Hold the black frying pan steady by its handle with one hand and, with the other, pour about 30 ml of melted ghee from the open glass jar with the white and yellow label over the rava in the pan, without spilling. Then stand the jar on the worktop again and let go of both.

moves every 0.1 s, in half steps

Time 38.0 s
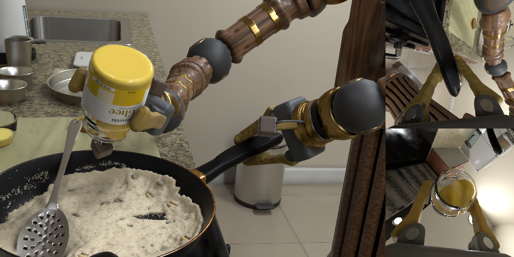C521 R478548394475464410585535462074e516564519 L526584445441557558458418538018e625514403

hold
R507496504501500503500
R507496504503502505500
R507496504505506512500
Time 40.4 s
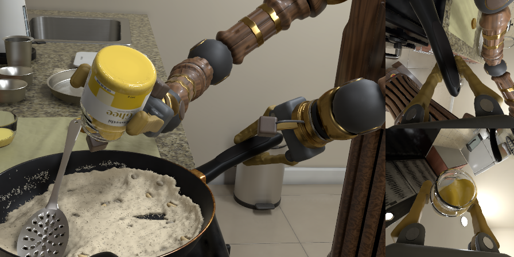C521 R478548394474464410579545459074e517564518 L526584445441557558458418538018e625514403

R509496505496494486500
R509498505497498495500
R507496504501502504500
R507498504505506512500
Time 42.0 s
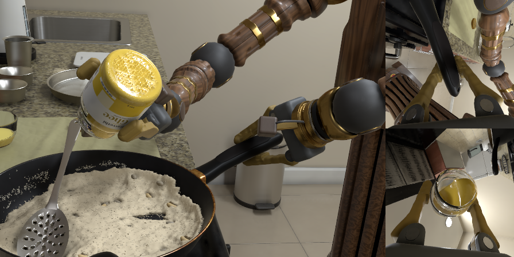C521 R478548394475464410561566456074e518566518 L526584445441557558458418538018e625514403

R507496504495492482500
R507496504494492479500
R507496504494492477500
R509498505494492477500
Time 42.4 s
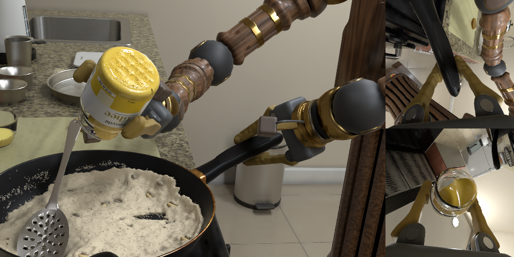C521 R478548394475464410570557457074e517565518 L526584445441557558458418538018e625514403

R509498505494492477500
R509498505494492479500
R507496504492492479500
R506496506494492479500
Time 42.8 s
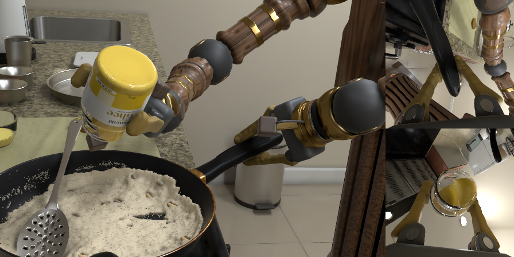C521 R478548394475464410579546459074e517564518 L526584445441557558458418538018e625514403

R507496504495494482500
R507496504499498491500
R507496504499502502500
R509496505503504511500
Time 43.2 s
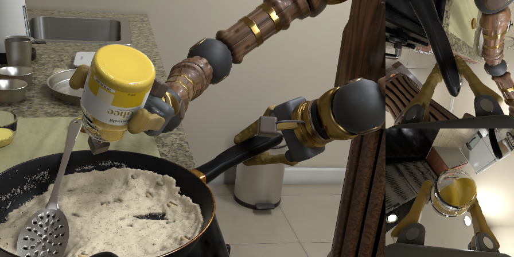C521 R478548394474464410581543460074e516564518 L526584445441557558458418538018e625514403

R509498505505506516500
R509498505507508519500
R507498504507508519500
R507498504504508520500
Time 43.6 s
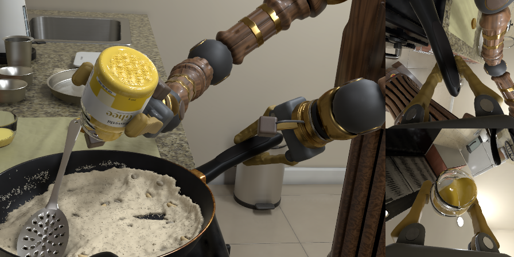C521 R478548394475464410574553458074e517564518 L526584445441557558458418538018e625514403

R507496504504508520500
R509496505506510521500
R509496505507510519500
R509498505505508518500
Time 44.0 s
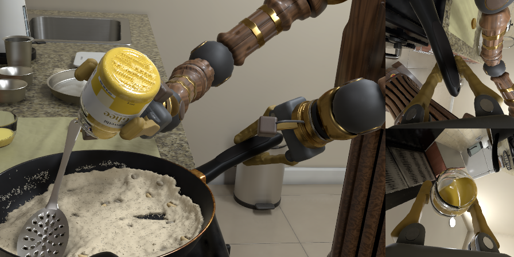C521 R478548394474464410564563457074e517565518 L526584445441557558458418538018e625514403

R509498505504506516500
R507496504502504507500
R507496504501500498500
R507496504497496489500
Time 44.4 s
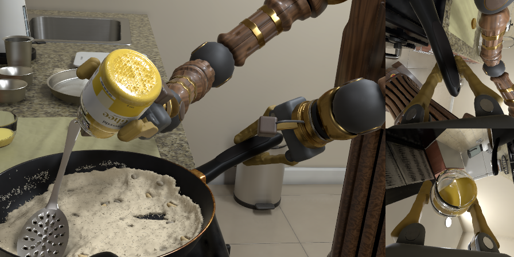C521 R478548394475464410561566456074e518566518 L526584445441557558458418538018e625514403

R507496504495494484500
R507496504494492479500
R509498505494492477500
R509498505494492477500
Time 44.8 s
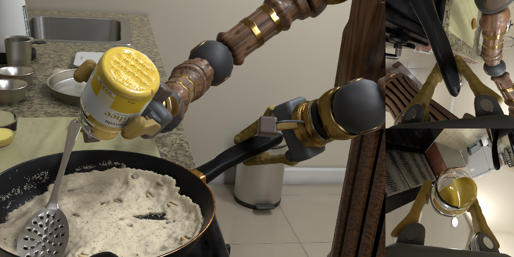C521 R478548394475464410570557457074e517565518 L526584445441557558458418538018e625514403

R507498504494492477500
R507498504494492479500
R507496504492492479500
R507496504494492479500
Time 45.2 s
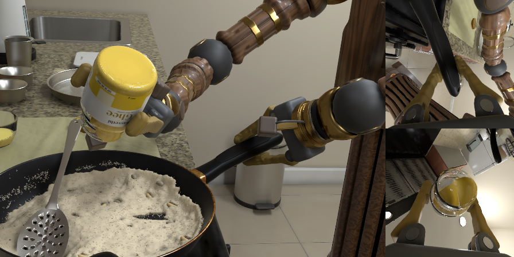C521 R478548394475464410578547459074e517564518 L526584445441557558458418538018e625514403

R509496505494492479500
R506496506496494484500
R508496507496496486500
R507496504
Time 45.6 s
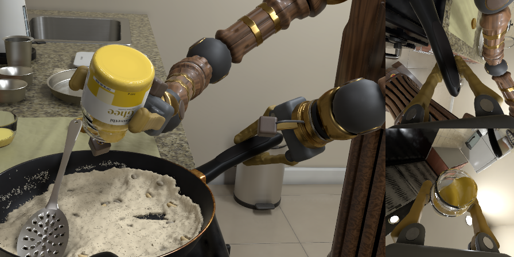C521 R478548394475464410583539461074e516564519 L526584445441557558458418538018e625514403

hold
hold
hold
hold
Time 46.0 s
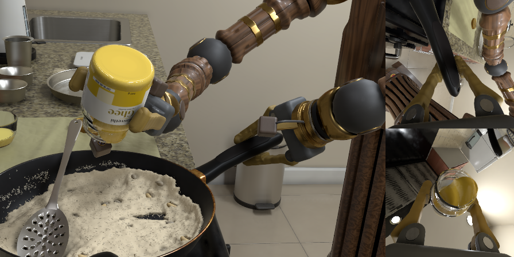C521 R478548394474464410584538461074e516564518 L526584445441557558458418538018e625514403

hold
hold
hold
hold
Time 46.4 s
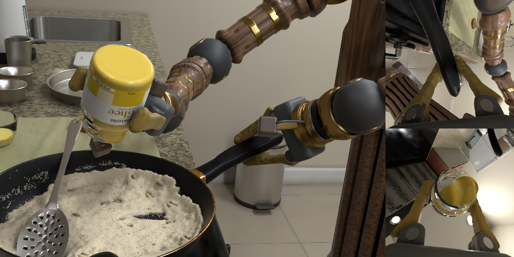C521 R478548394474464410584538461074e516564518 L526584445441557558458418538018e625514403

hold
hold
hold
R508494507499498497500
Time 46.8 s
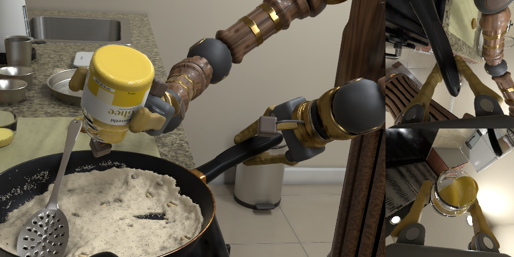C521 R478548394474464410584538461074e516564518 L526584445441557558458418538018e625514403

R508492507497498495500
R508488509492496491500
R510486509489494488500
R509482511486492485500
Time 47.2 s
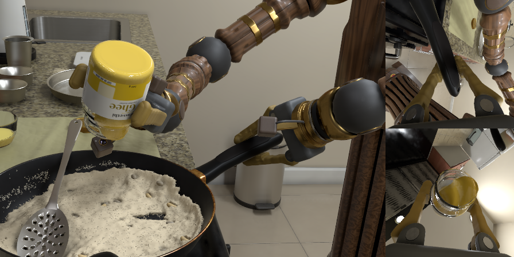C521 R478547394475461411586532461074e516563519 L526584445441557558458418538018e625514403

R509482511486490483500
R509480513486490483500
R509480513486492483500
R509480513486492483500
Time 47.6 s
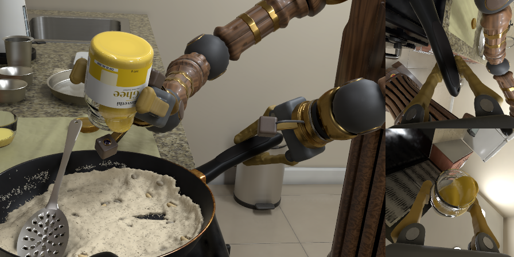C521 R478544396476456413591521464074e515562519 L526584445441557558458418538018e625514403

R507482511488494486500
R508486509491498495500
R506488508495502503500
R506492506501506511500
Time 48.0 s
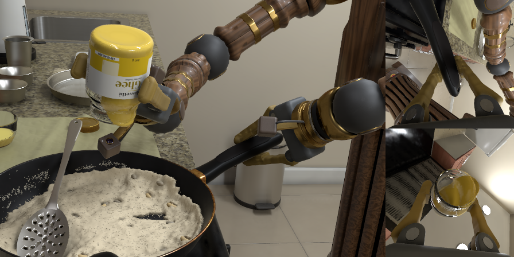C521 R479542396476453415592517465074e515562519 L526584445441557558458418538018e625514403

R506494506504510516500
R507496504505512518500
R507498504505512518500
R507498504505510518500
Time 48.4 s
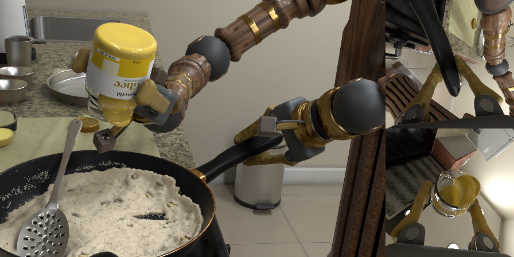C521 R479542396476453415587528460074e515563519 L526584445441557558458418538018e625514403

R507498504507510519500
R506496506506512521500
R505496506507512519500
R505498506505510518500
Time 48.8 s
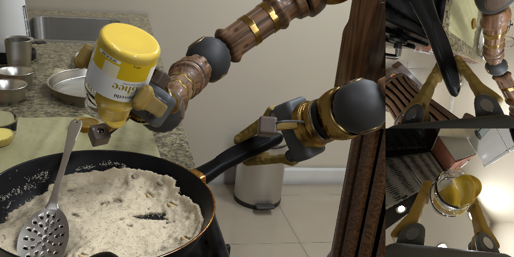C521 R479542397476453415580539455074e516563519 L526584445441557558458418538018e625514403

R507496504504508514500
hold
R507496504499500497500
R505498504497496489500
